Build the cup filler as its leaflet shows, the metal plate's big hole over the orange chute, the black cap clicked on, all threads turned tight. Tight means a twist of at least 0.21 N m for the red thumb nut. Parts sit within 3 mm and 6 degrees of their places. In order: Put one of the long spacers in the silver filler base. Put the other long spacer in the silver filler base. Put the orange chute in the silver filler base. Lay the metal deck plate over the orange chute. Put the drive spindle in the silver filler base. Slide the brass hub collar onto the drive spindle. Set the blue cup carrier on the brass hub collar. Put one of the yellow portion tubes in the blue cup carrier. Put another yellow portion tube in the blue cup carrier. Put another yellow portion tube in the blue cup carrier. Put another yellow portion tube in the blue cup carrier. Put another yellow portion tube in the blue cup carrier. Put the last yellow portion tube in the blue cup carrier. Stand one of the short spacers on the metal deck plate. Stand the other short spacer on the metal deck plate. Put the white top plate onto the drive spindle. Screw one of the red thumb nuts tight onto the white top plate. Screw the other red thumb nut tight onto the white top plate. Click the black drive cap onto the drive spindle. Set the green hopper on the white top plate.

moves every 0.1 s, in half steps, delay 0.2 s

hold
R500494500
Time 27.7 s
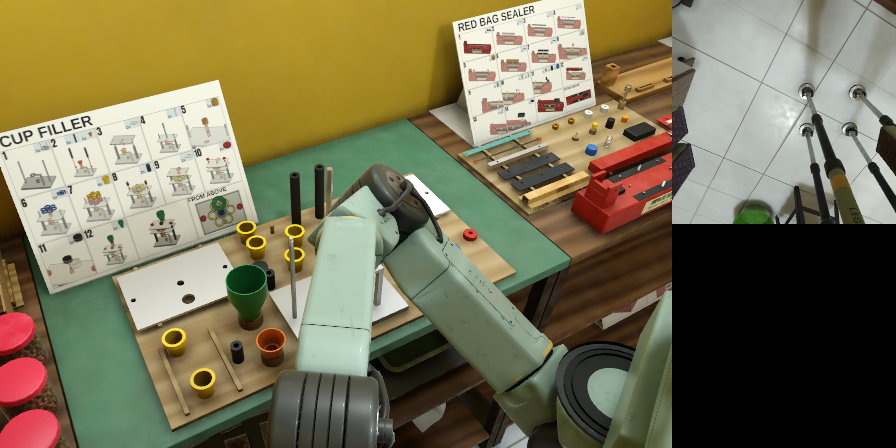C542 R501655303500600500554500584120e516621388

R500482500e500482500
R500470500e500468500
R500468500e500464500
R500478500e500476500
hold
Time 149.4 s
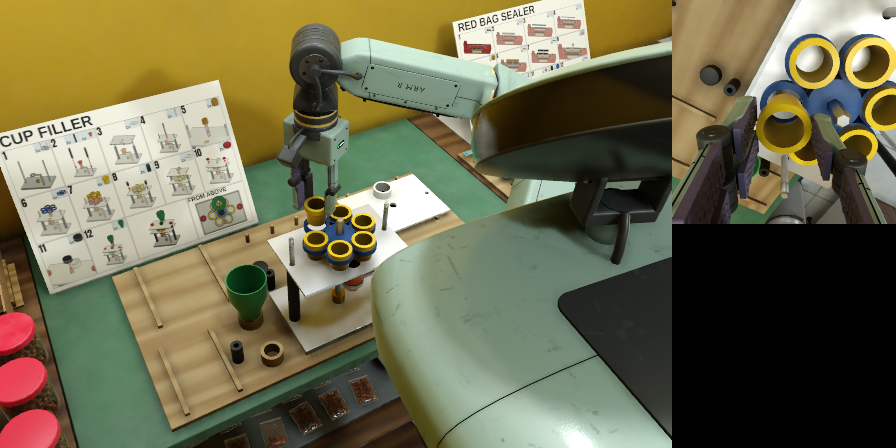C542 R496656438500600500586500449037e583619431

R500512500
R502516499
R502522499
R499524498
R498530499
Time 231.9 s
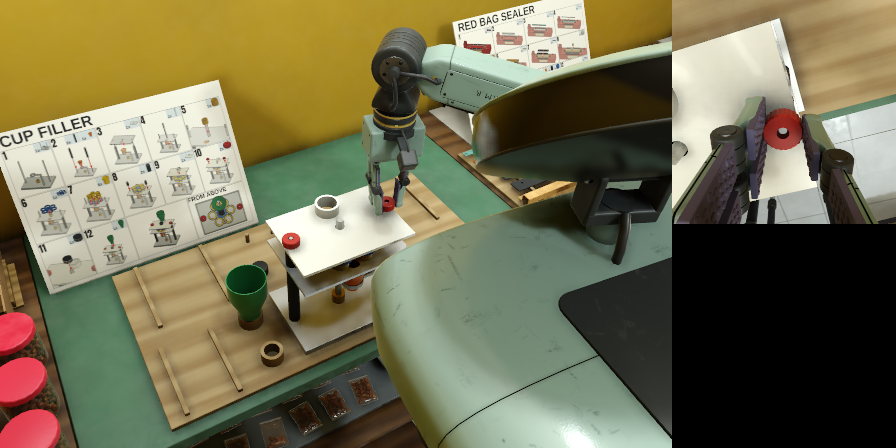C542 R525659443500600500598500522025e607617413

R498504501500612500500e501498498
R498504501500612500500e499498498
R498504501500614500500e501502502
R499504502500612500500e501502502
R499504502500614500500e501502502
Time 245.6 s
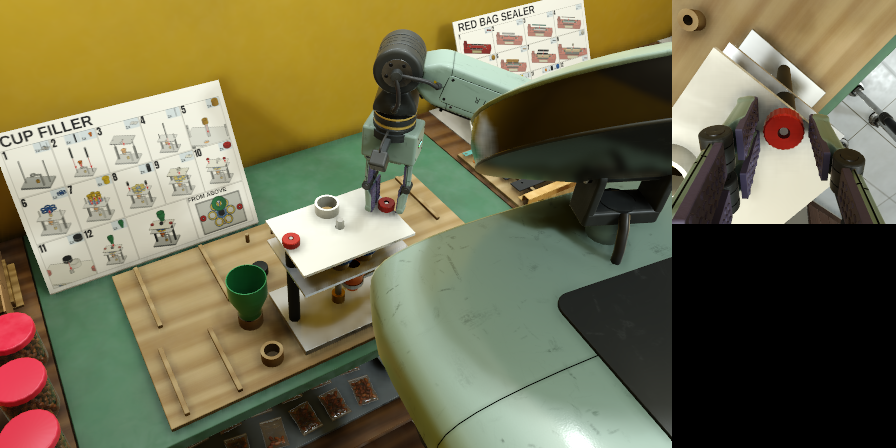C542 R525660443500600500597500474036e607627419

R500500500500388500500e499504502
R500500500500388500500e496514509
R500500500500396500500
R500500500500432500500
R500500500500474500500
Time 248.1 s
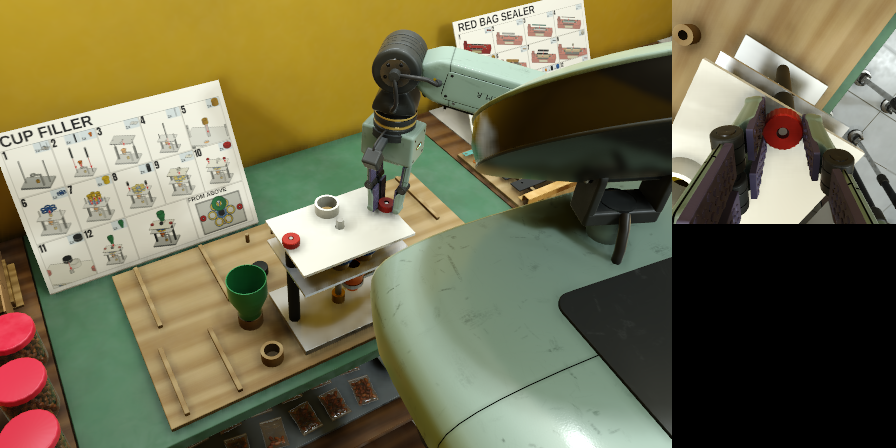C542 R525660443500600500582500443025e608617412

R499500502502610499500e499502502
R499500502502610499500e498498501
R499500504500608500500e498496499
R499500504500610500500e499504504
R499498504500608500500e500510508
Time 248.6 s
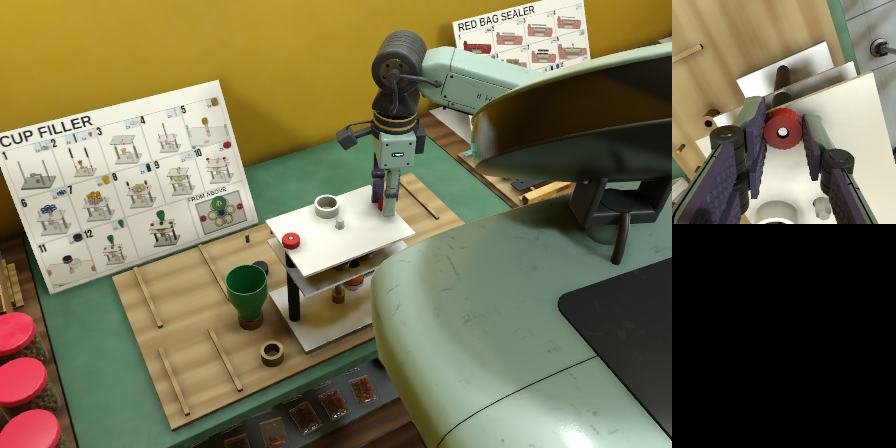C542 R525660443500600500501500400025e608617412

R501498504502608499500e500498500
R501498504502608499500e499498498
R501498504502610499500e501504502
R501498504502608499500e499496498
R501498504502606499500e499496498
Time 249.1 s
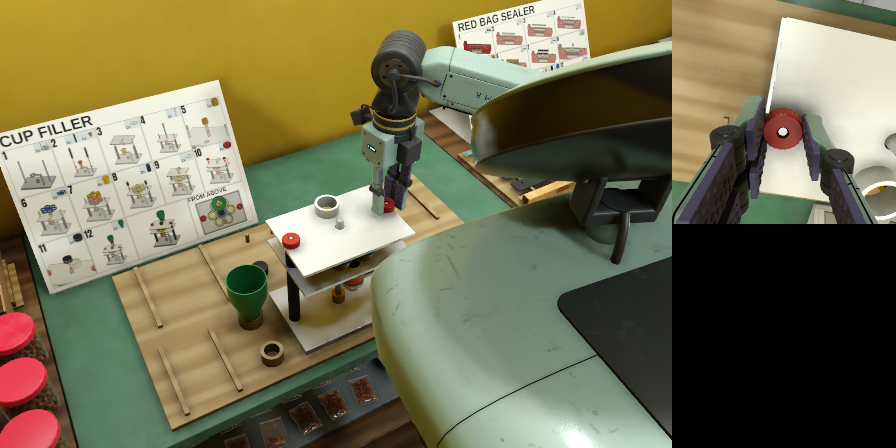C542 R524660443500600500424500436025e608617412

R501498504502606499500e501502502
R501498504500608500500e499502502
R502498501500610500500e498500501
R502498501502610499500e500500500
R502498501501608498500e498490494
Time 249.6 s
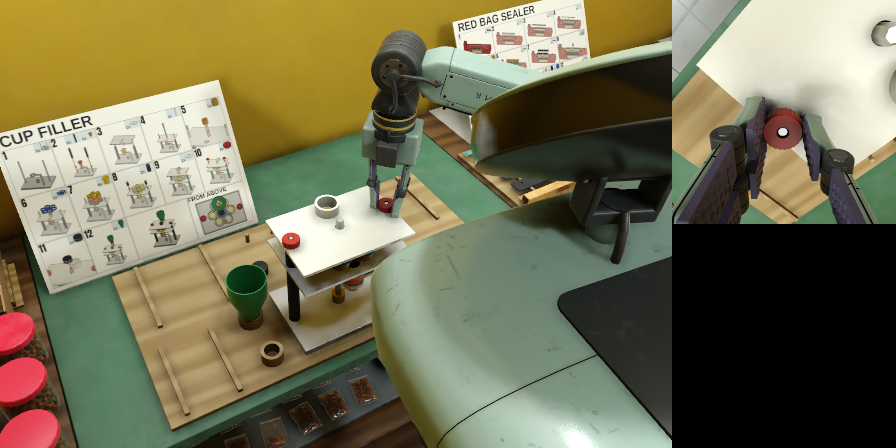C542 R524660443500600500407500536025e608617413

R502498501499610498500e498494499
R502498501500610500500e497484490
R501498502500600500500e498490494
R500498500500564500500e498500501
R500498500500524500500
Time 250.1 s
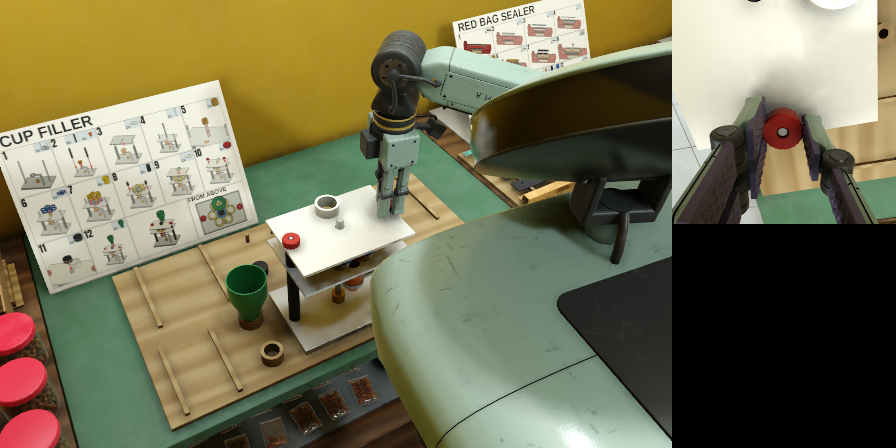C542 R524660443500600500478500598025e608616411

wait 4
R500496500
hold
hold
R500496500500500500510
hold
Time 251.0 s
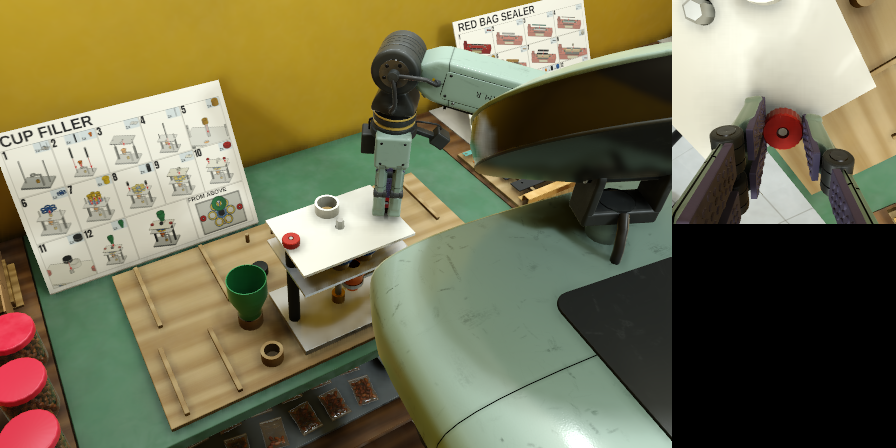C542 R524660443500600500507500600025e608616411

hold
hold
R500502500500492500500
R500502500500476500500
R500502500500450500500
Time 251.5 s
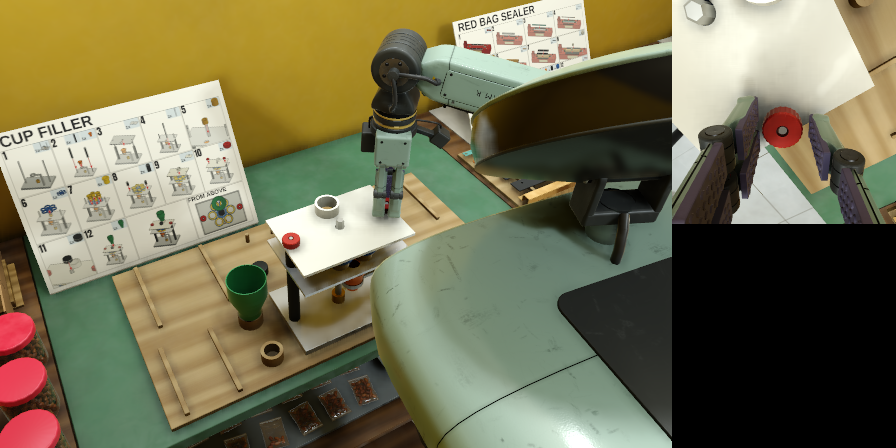C542 R524660443500600500507500600036e607615411

R500502500500418500500e499548534
R500500500500396500500
R500500500499386498500e496530522
R500500500499388498500e498510507
R500500500500388500500e499504502
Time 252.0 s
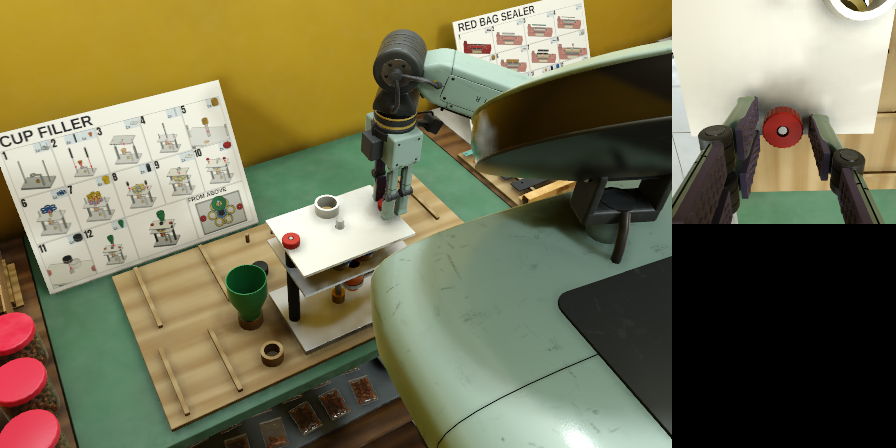C542 R524660443499600500445500583036e607624417

R500500500500386500500e502500499
R500500500500386500500e502500499
R500500500500386500500e500500500
R500500500500386500500e501498498
R500500500500388500500e500500500
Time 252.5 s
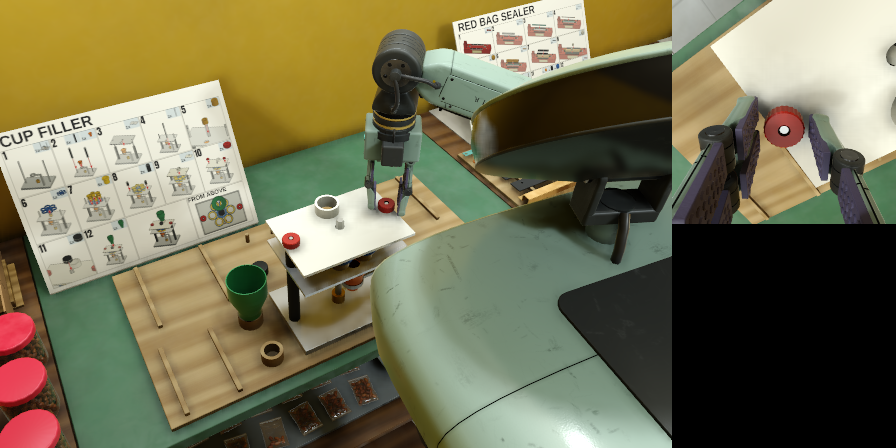C542 R525660443500600500400500507036e607626418

R500500500500386500500e501504502
R500500500500388500500e502500499
R500500500500388500500e500500500
R500500500500388500500e500502500
R500500500500386500500e501498498
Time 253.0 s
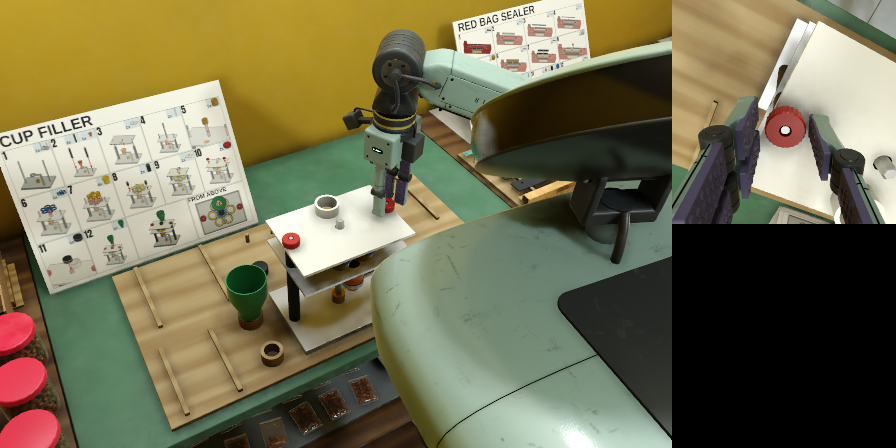C542 R525660443500600500442500418036e607626418

R500500500500386500500e500500500
R500500500500386500500e501502502
R500500500500386500500e500500500
R500500500500386500500e500490494
R500500500500388500500e500502500
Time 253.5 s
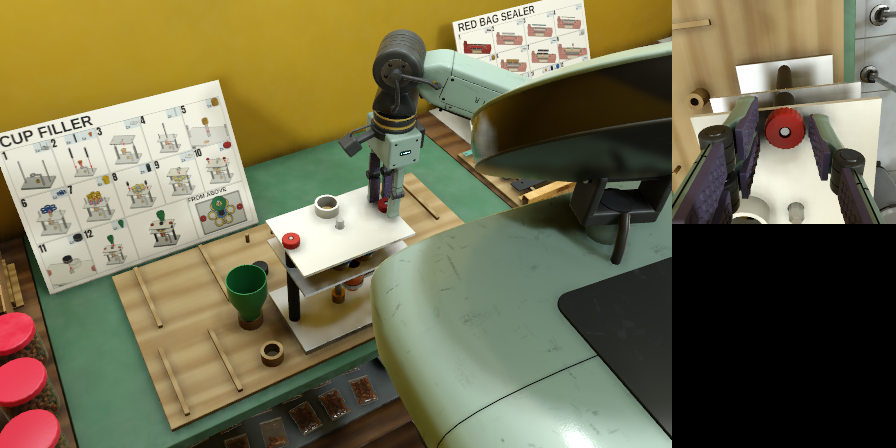C542 R525660443500600500548500412036e607626418

R500500500500388500500e499504502
R500500500500388500500e499496498
R500500500500386500500e499500502
R500500500500386500500e499502502
R500500500500388500500e499496498
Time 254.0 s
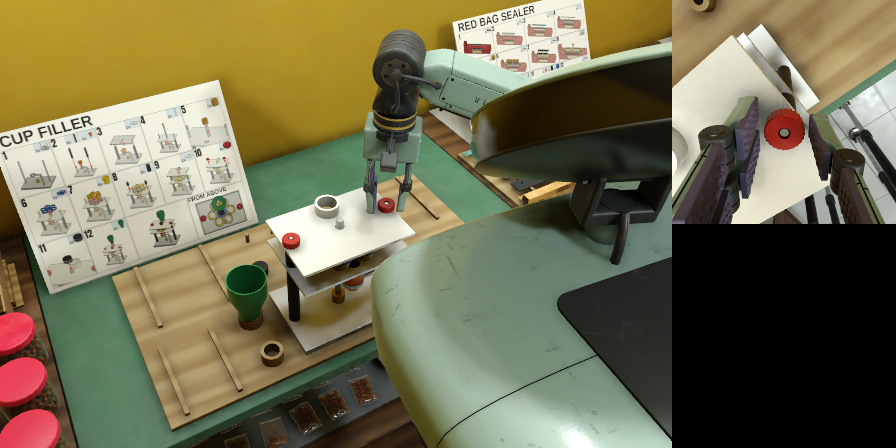C542 R524660443500600500600500495036e607626418

R500500500500388500500e499508504
R500500500500388500500
R500502500500412500500e492536523
R500500500500454500500
hold
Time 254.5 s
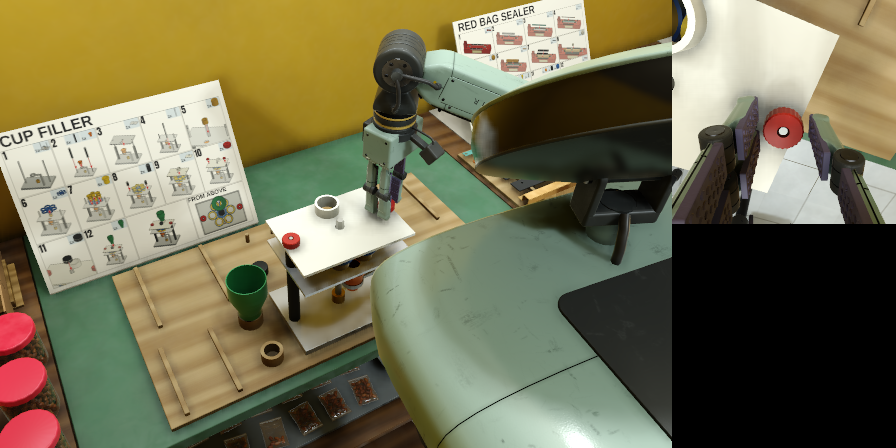C542 R524660443500600500558501582036e607629420

R500500500
R501502502500502500485
hold
hold
hold
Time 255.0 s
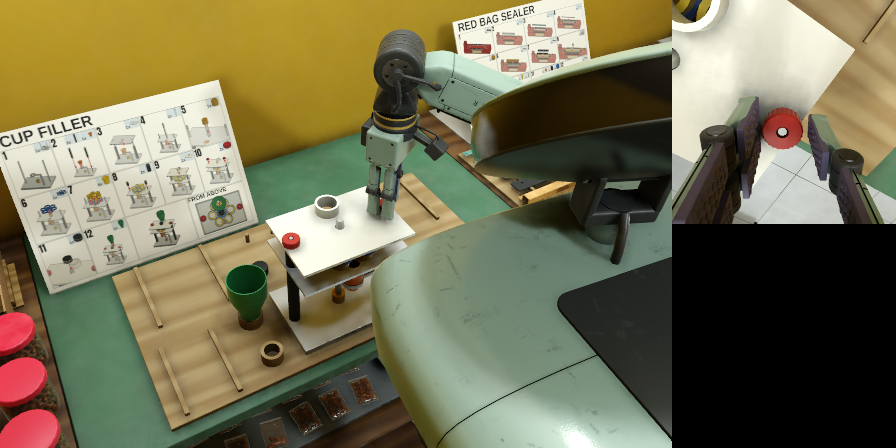C542 R525660443500600500548501588032e606631421

hold
hold
R500500500502522499500
R500498500502564499500
R500498500499596498500
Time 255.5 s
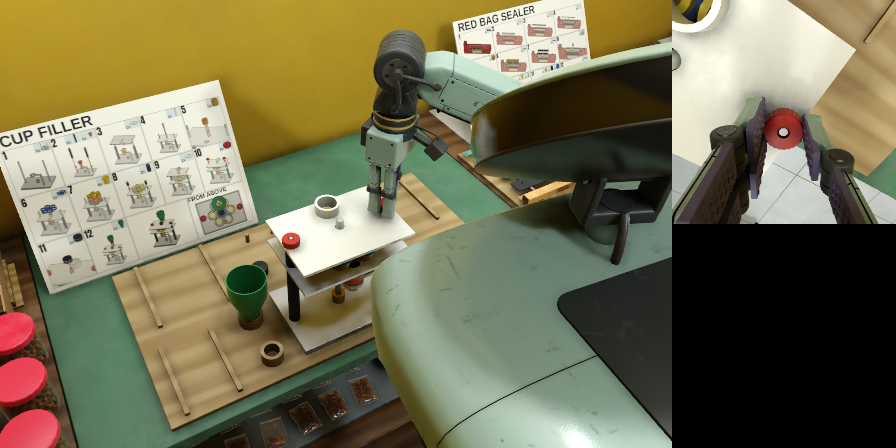C542 R524660443500600500550501587025e606631421

R500498500499606498500e504440463
R500498500500606500500
R500498500502608499500e502454468
R500498500500608500500e500474484
R500498500500610500500e501496498
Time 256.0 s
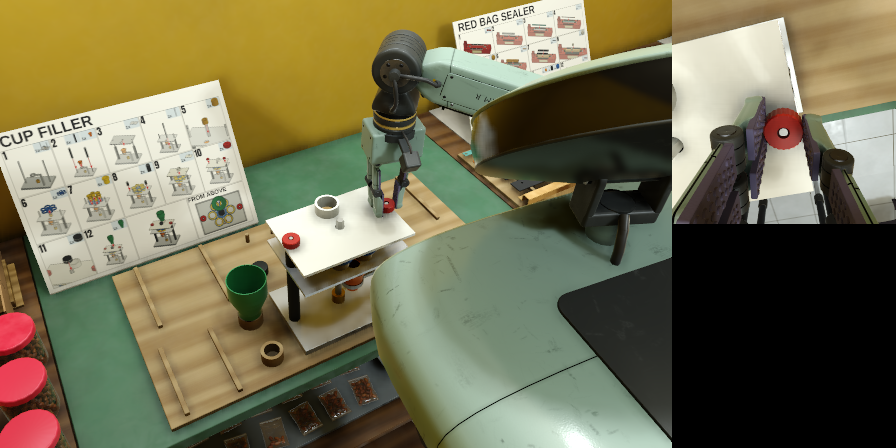C542 R525660443500600500596500528025e608620414

R500498500500606500500e500508506
R500498500500608500500e500500500
R500498500500608500500e499496498
R498498501500608500500e499502502
R498498501500606500500e499496498
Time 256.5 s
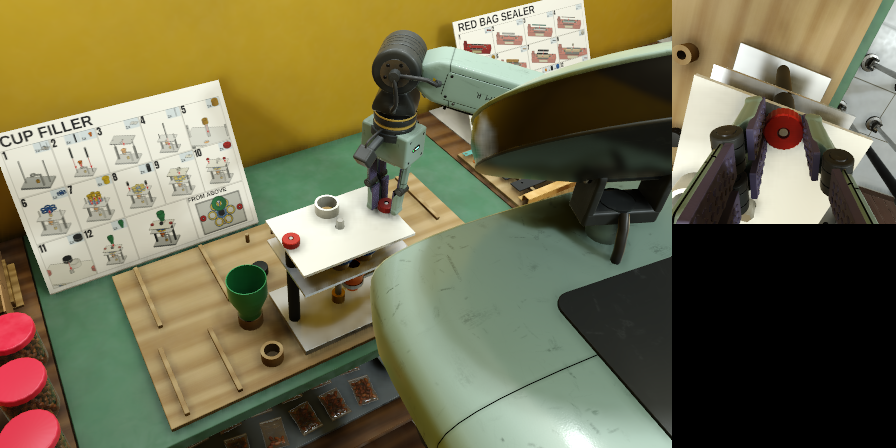C542 R525660443500600500570500429025e608618413

R499498502500608500500e499496498
R499498502500606500500e499504504
R499498502500606500500e499496498
R499498502502608499500e499494498
R499498502502608499500e499504504
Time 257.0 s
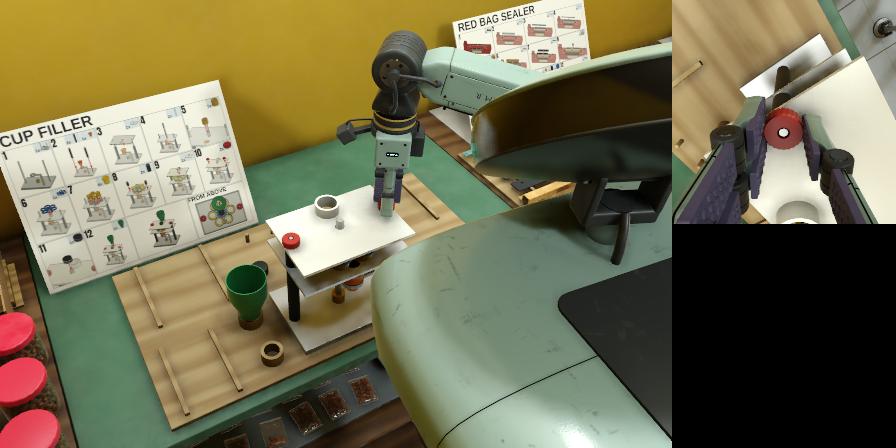C542 R525660443500600500482500402025e608618413

R499498502502610499500e499506504
R499498502502608499500e499498498
R501498502502610499500e499498498
R501498504502608499500e500498500
R501498504500610500500e499494498
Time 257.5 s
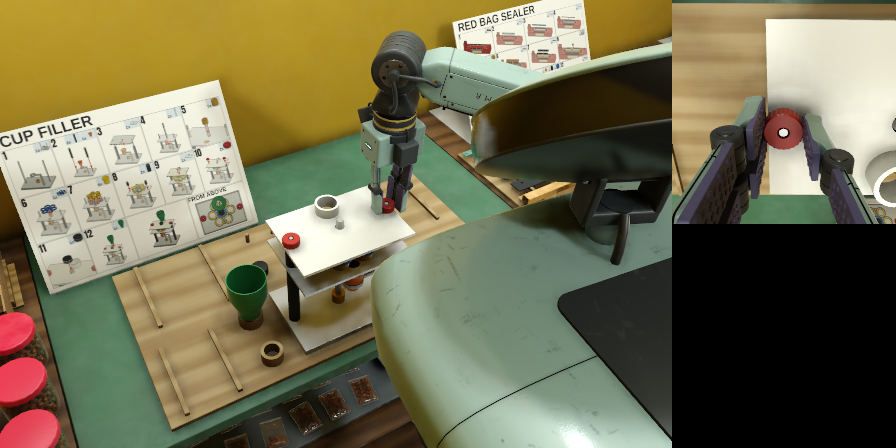C542 R524660443500600500409500460025e608618413

R501498504500610500500e499496498
R501498502502610499500e500500500
R501498502502608499500e498500501
R501498502500608500500e499502502
R501498502500608500500e498488492
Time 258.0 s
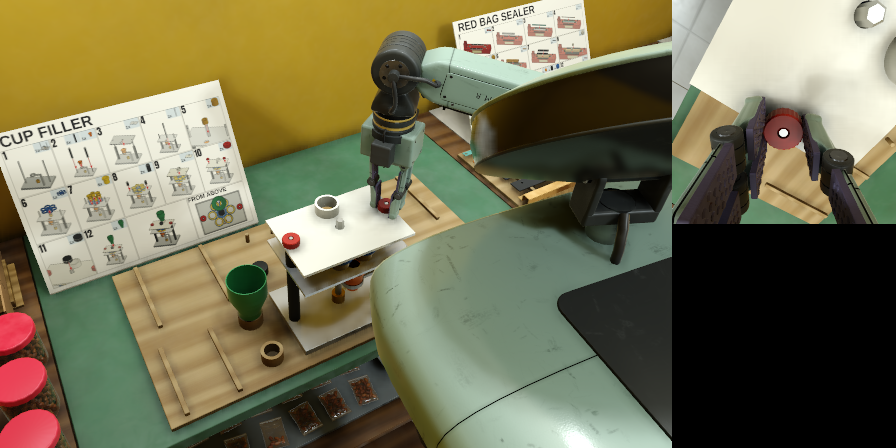C542 R524661443500600500415500553025e608617412

R502498501500610500500e500490494
R502498501500608500500e498490494
R502496501500586500500e499502502
R502496501500544500500
hold
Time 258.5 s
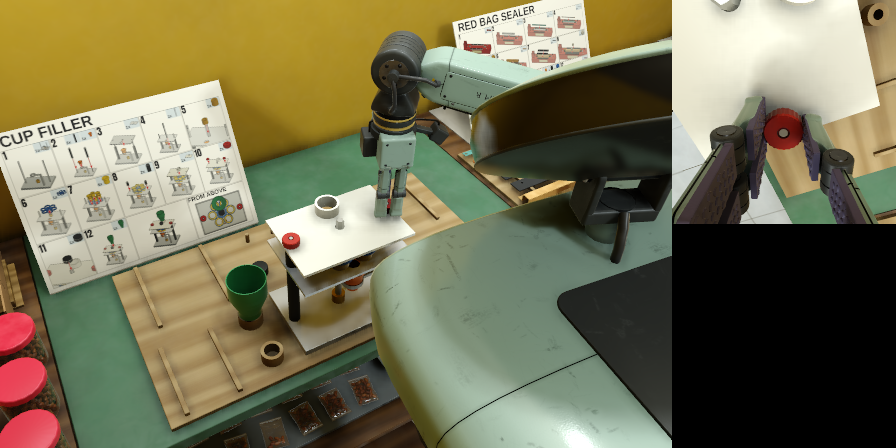C542 R524661443500600500495500600025e608616412

hold
R502496501500498500510
hold
hold
hold
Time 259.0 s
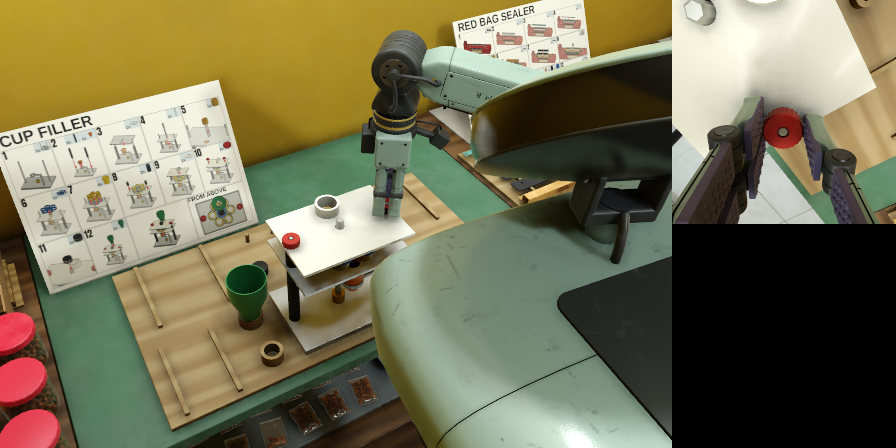C542 R525660443500600500506500600030e608616412

R499502498499498498500
R499502498500486500500
R500502500500466500500
R501502502500432500500e499542527
R498500501500404500500
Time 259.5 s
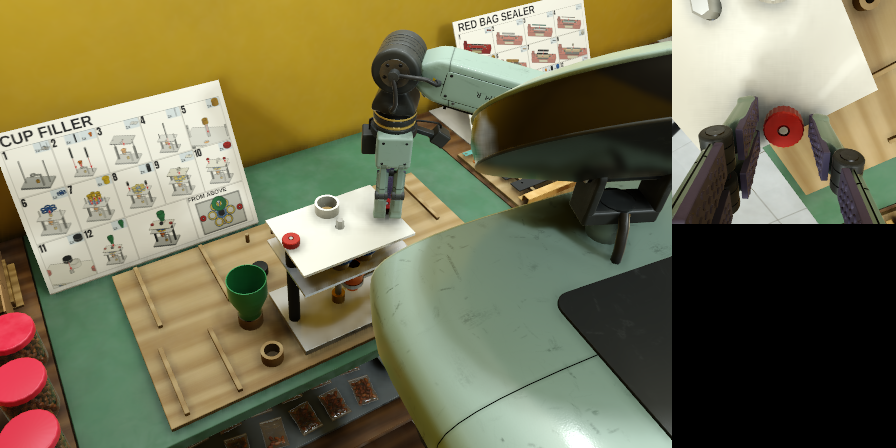C542 R525660443500600500499500600035e608617412

R498500501500392500500e497538526
R500500500500388500500e497524518
R502500499500390500500e499506504
R500502500500388500500e499496498
R500500500502390499500e498500501
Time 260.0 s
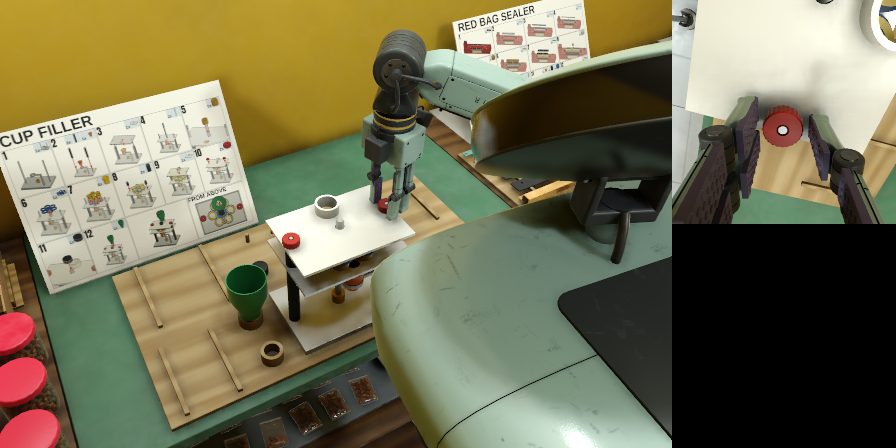C542 R525660443500600500422500562035e607626418

R500500500502388499500e500500500
R500500500500390500500e499496498
R500500500500388500500e499502502
R500500500500388500500e500502500
R500500500500386500500e501494496
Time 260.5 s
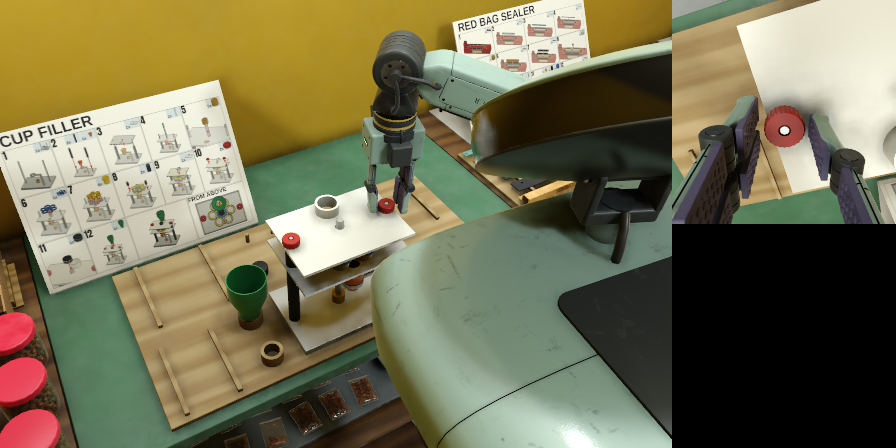C542 R525660443500600500405500468035e607626418

R500500500500388500500e498500501
R500500500500390500500e501502502
R500500500500388500500e499496498
R500500500500388500500e497502503
R500500500500388500500e500502500
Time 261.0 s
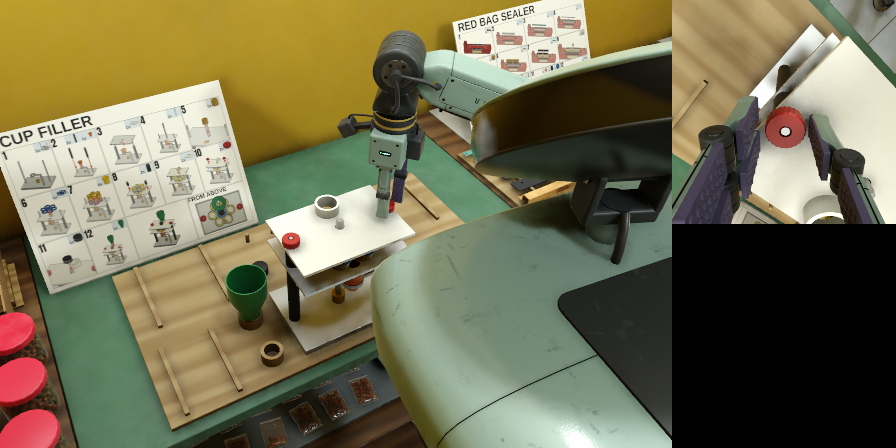C542 R525661443500600500477500403035e607626418

R500500500500386500500e501496498
R500500500500386500500e500500500
R500500500500394500500e499496498
R500500500500432500500
Re501492496
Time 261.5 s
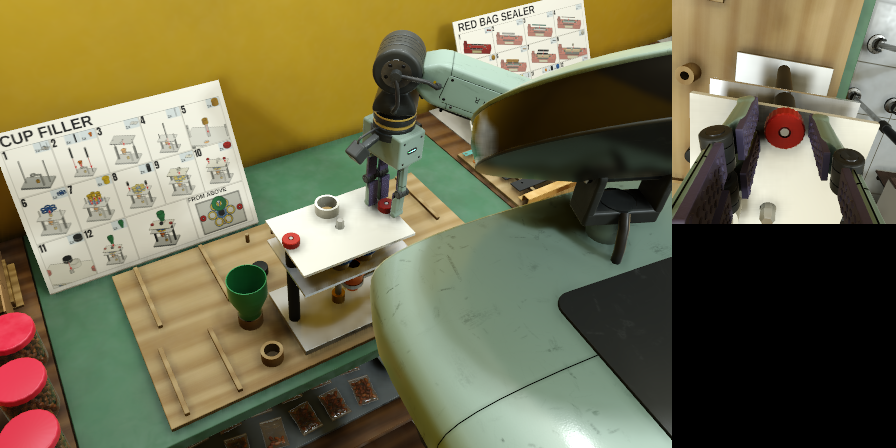C542 R524661443500600500570500429035e607626418

R500500500500496500500
R500500500500500500480
R500500500
hold
hold
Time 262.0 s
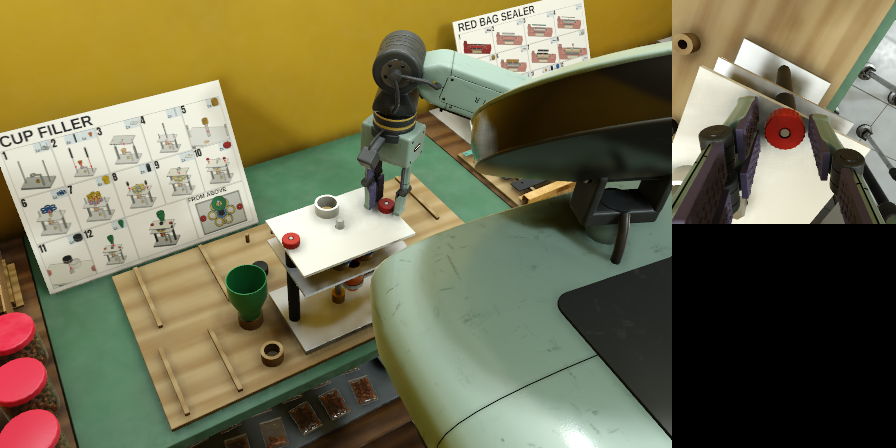C542 R524660443500600500583500445034e607625418

hold
hold
hold
hold
R500500500500508500500
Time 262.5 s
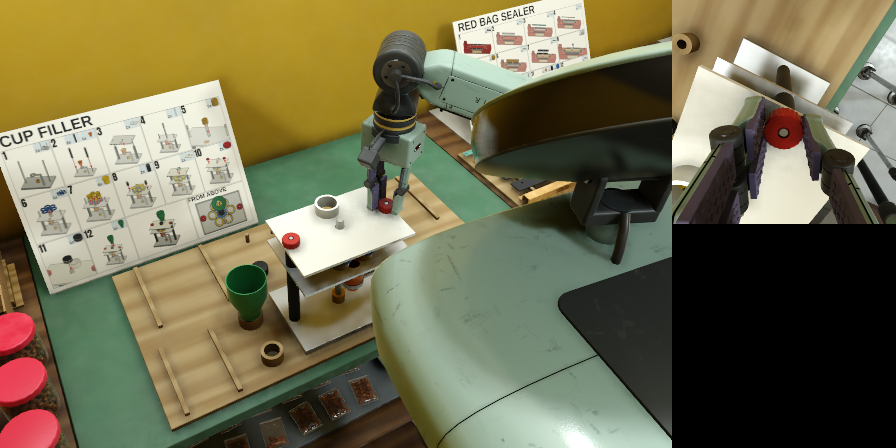C542 R525660443500600500583500445026e607625418

R500500500500546500500
R500500500500586500500
R499500502500610500500e501458473
R499500502502614499500e498468480
R499500502502614499500e500488492
